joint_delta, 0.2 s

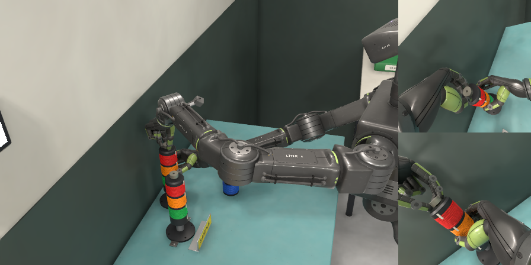R joints 58 -9 -69 47 -27 -20 162, 666 215 937, 34 92 -20, 94 -35 0, 49, tips 16 15 124, 21 79 126, 4 80 125, -12 79 122, -28 88 110. L joints 99 36 -91 62 94 -59 1, 666 219 1040, 0 0 -100, -90 43 0, 14, tips 17 -33 123, 24 -66 125, 5 -58 122, -9 -41 57, -21 -40 52. Torso joints 403. Base. Camera -76 1110 1798, 48 -70 -53, -85 -53 -6

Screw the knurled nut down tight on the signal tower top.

R500498500497500504501485t502540487i499478495m501486497r500494499l500501500 L500500501500501499498486t500468485i497522492m500509496r499499499l500500500 B500500500
